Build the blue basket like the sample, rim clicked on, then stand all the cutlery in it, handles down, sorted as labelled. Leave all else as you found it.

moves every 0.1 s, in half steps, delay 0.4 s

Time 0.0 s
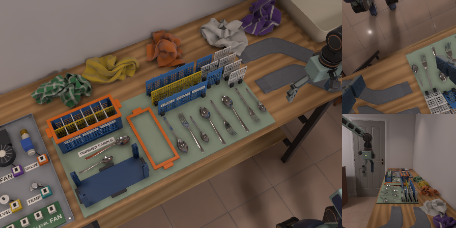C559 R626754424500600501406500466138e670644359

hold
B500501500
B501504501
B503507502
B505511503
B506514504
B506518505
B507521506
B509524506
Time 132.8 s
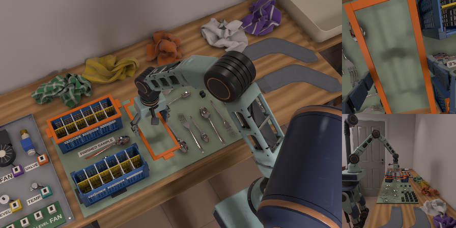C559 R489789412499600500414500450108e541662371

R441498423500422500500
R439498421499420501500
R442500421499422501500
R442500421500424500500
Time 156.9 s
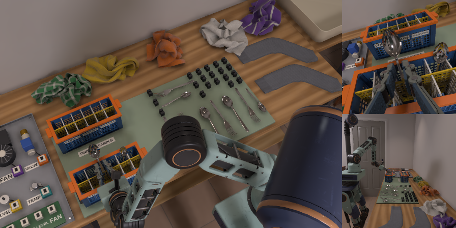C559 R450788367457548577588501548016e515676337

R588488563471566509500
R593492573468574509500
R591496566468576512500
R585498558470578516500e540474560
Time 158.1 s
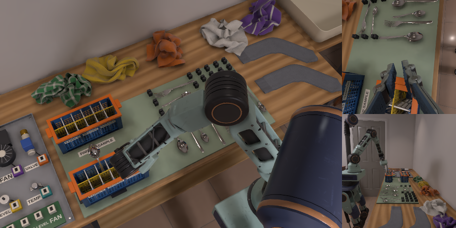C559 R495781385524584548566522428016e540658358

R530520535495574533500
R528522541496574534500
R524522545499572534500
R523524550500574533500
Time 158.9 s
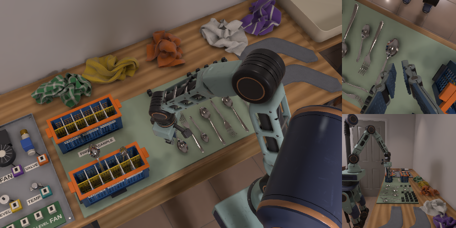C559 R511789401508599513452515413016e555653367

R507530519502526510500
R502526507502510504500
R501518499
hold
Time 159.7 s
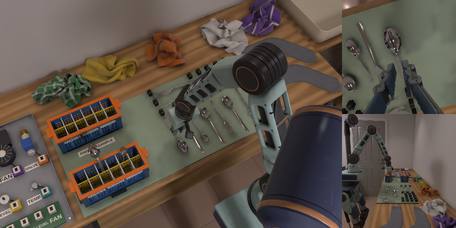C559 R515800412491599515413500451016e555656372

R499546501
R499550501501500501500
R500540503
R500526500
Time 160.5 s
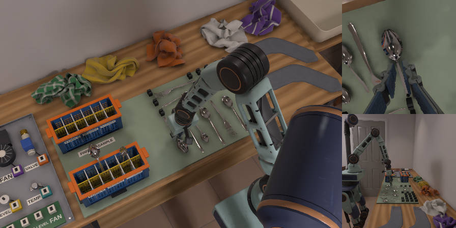C559 R515811413491598515413500451016e546663377

R500500500500498500484
hold
R500500500500500500500
hold
hold
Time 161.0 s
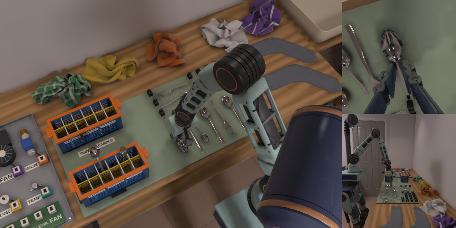C559 R515812412491598516413500451016e546663377

hold
R500492500
R500476500
R501456499500498500500
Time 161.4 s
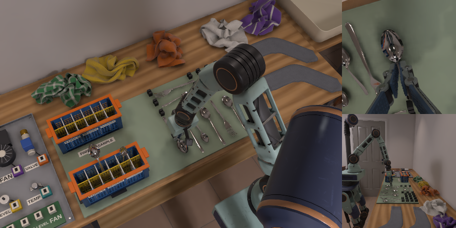C559 R515812412491598515413500451006e546663377

R500436497500496497500
R497426489500482492500
R491424474500460482500
R490428464500442473500
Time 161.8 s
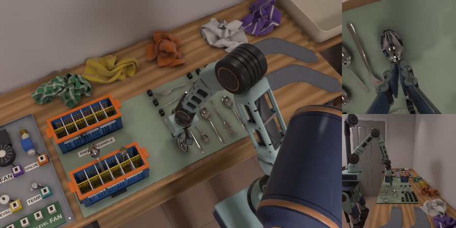C559 R515809412491598516413500450005e549660375

R488432460500434467500
R487438461501432466500
R484440461504430466500
R483442466505430467500
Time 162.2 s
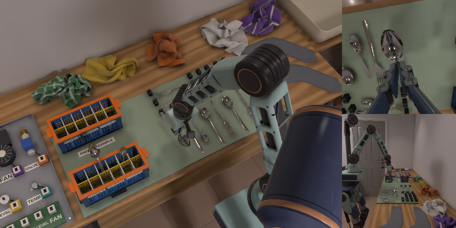C559 R514793408497599515426508433005e557652366

R480446471507430466500
R477450474509430465500
R472452477511430467500
R469456480512432468500
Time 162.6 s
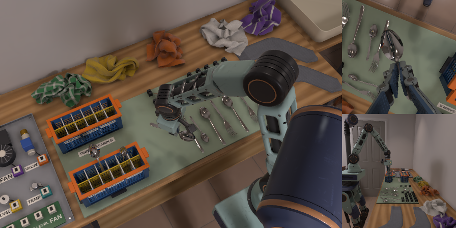C559 R511779400513597520473523407005e558649359

R465460482515432468500
R459464482520432469500
R454468480521432471500
R448472477525432472500
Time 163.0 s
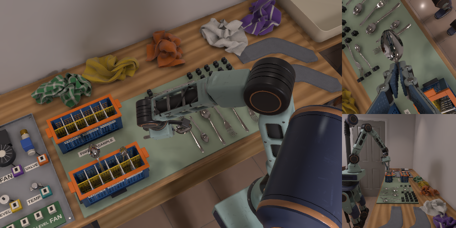C559 R505768394522590537530530409005e555649354

R441478476527434473500e472510486
R433482470530432476500e468512488
R432488465533434478500e465514482
R425490454537434480500
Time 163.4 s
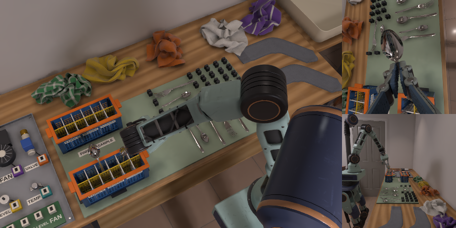C559 R496760390517578561576528442005e551650349

R419498446539436484500
R419502444539438487500
R428504446536444490500
R439508464528456493500
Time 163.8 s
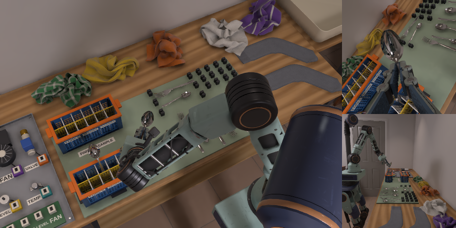C559 R481756383494559580598519493006e543653346

R452518494517472496500
R465520515508484497500
R481516518
R492506512
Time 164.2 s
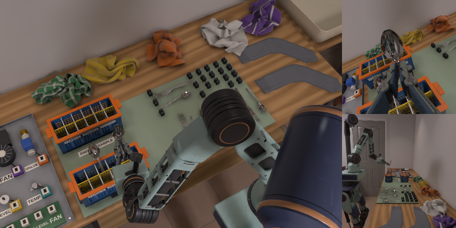C559 R465756371462537585592505539006e532660340

R499502507
hold
hold
hold
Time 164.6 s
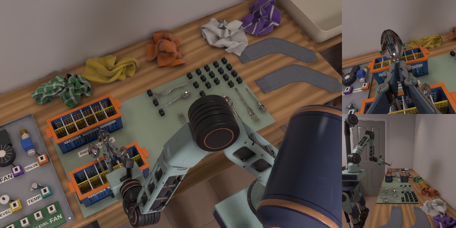C559 R458760373454533583587500548006e528663342

R500516500501500501500
R499534499
R500556497
R501572496
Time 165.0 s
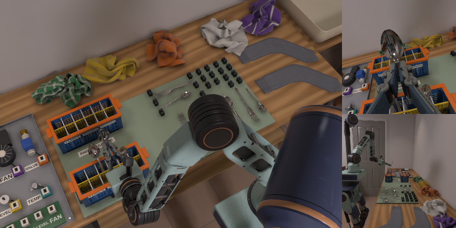C559 R458760373454533583588500548005e528662342

R500580497
R499576499
R501564499
R501550499
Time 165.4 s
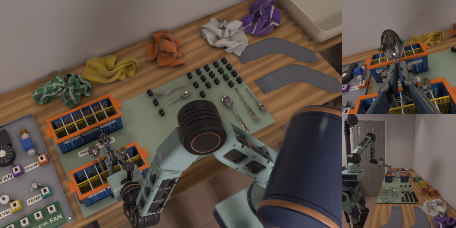C559 R458771373454532583588501548005e520671341

R501534499
R501522499
R500510500
hold
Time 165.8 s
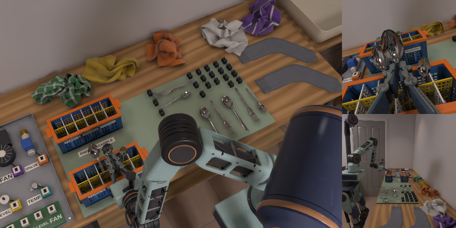C559 R458786373454532583588501548005e511682340

hold
hold
R500498500500502500510
hold
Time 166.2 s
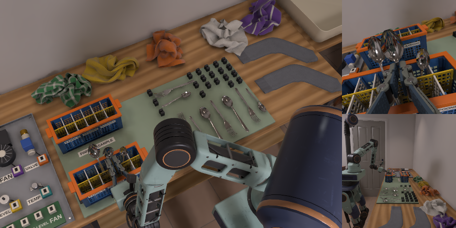C559 R458789373454532583587501548005e509685340

hold
hold
R504498493e500502503
R512494481
R525486466500502500500
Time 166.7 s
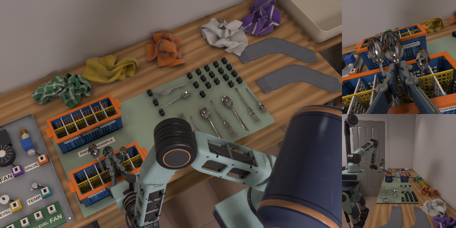C559 R458788373455532583588501548016e509684340

R537476453500508503500
R546476469497528506500
R553484510495552509500
R556492542493570510500
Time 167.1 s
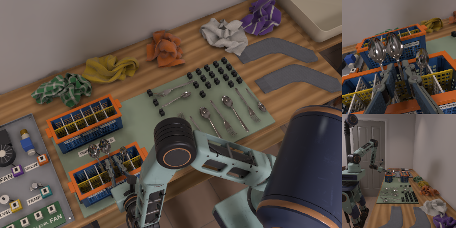C559 R460788370455532583588501547016e510683339

R560494556495580512500e488522537
R560496556494580513500
R560500556494580513500
R558500555494578513500
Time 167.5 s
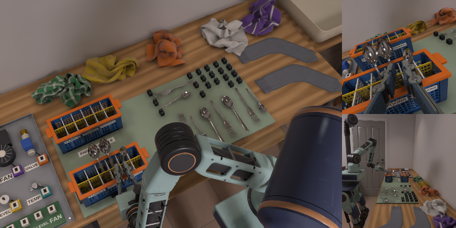C559 R470783367477533591597506522016e510683338

R558502555492580512500
R555504555492578512500
R558506555494580513500e512520583
R558510555494578513500e519520590
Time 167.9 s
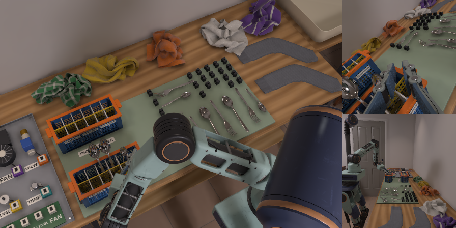C559 R483783379529539588592515463016e509687349

R557512554492578512500
R554514551492578512500
R554516551494578513500
R554516554494576513500
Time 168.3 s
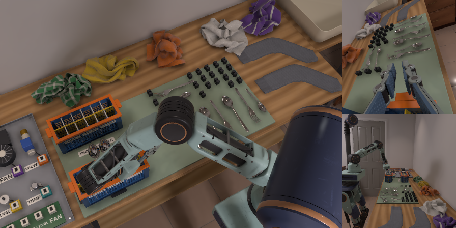C559 R496784391569548554552519417016e512691366

R554518554492578512500
R552522552492578512500
R551524551494578513500
R549524550495574512500
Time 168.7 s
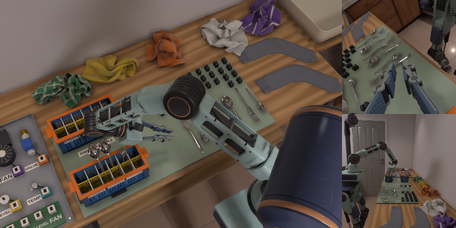C559 R508787403582557505495516401016e521695385

R544522547493568510500e586526572
R535524539495556509500
R527530530496542507500
R515530516499524504500
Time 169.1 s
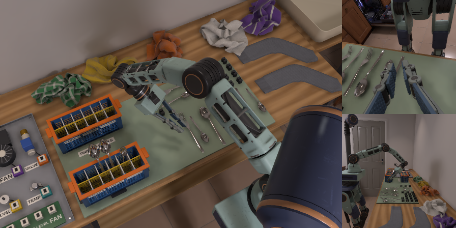C559 R520792415564563456439507421016e536701404

R507526507
R501518501
hold
R499502499500500500500
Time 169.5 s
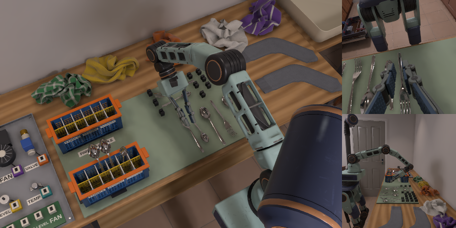C559 R527798422539564434414500450016e549706413

R500500500
hold
hold
hold
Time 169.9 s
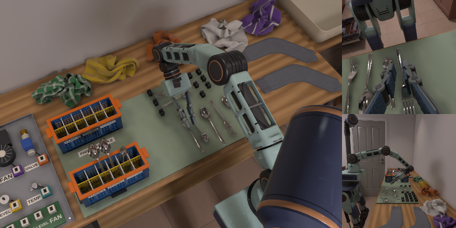C559 R527801423537564433413500451016e549708414

R500514500
R501532499
R503548500
R501552501
R501540501501500501500
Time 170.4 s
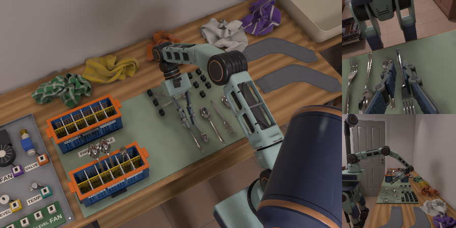C559 R527801423537564433413500452016e549709414

R501526499
R501512499
hold
hold
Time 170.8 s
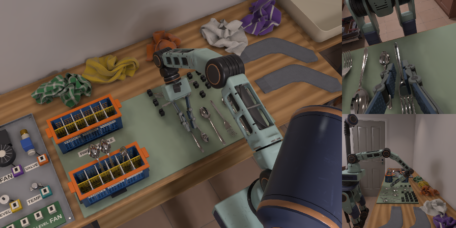C559 R528811423537564433413500452016e547716415

hold
R500500500500500500484
hold
hold
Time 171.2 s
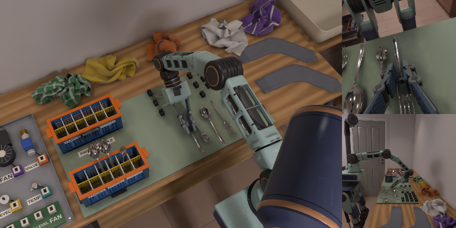C559 R528813423537565433413500452016e547716415

hold
hold
hold
R500492500
R500476500
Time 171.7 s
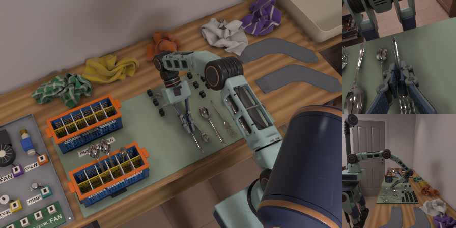C559 R528813423537565433413500452007e547716415

R499454499501500499500
R496434499
R481424485508498497500
R457424467522494493500
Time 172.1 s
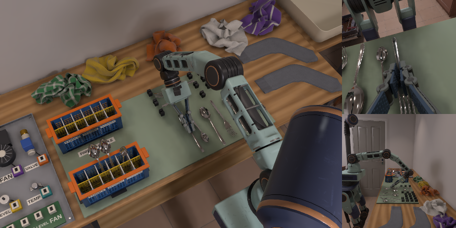C559 R528812423537565433413500451006e548714415

R435426450532490488500
R422424441539488487500
R416426438543488488500
R417432437542490492500
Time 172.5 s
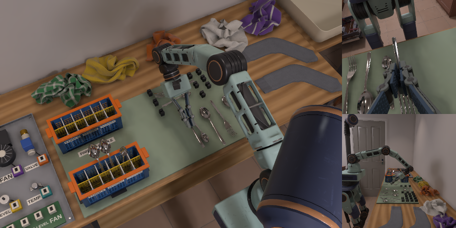C559 R525798421538568437413504451006e546699409

R414434434542492498500
R411438434545490503500e475444408
R410444433546490509500
R405448429546490514500
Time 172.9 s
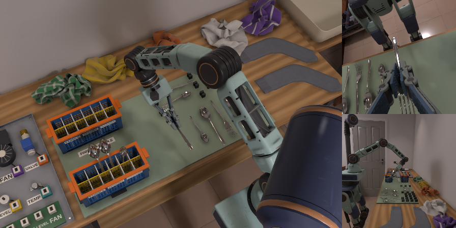C559 R508782408549579464419527448006e535680389

R405454429544490520500
R404460427543490527500
R404466427539490535500
R400472426535488539500
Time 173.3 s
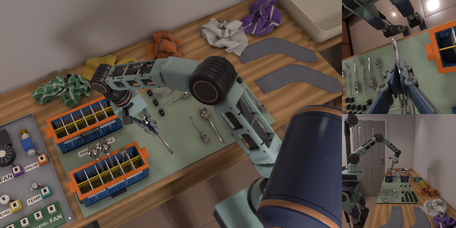C559 R488769393548588496421541455006e530669368

R397478423531488544500
R395486422525486550500
R398492425518484551500
R410496433514484547500
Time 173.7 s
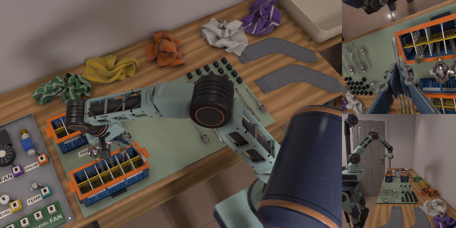C559 R467760377526592528415536461006e529663350

R424504456509488538500e501498474
R443512489504492525500e491506492
R461518513501494514500e487510502
R480516520500498506500e489508506
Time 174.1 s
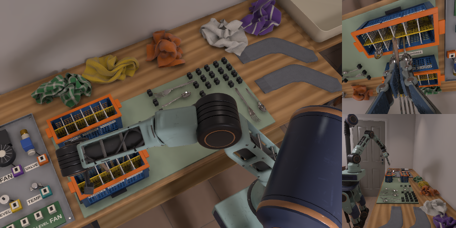C559 R445757360490589545411512456006e531660338

R492510515501500501500e492506506
hold
R500500503
hold
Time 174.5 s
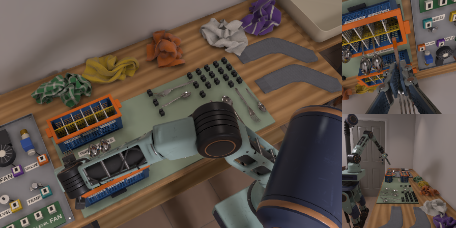C559 R433760358473584547413500452006e529662337

R500500503
hold
hold
R501514499
R501530499
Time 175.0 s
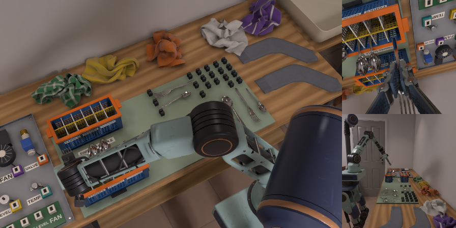C559 R433761359473584548412500452006e528662337

R500554500
R501568499
R501574499
R500572497
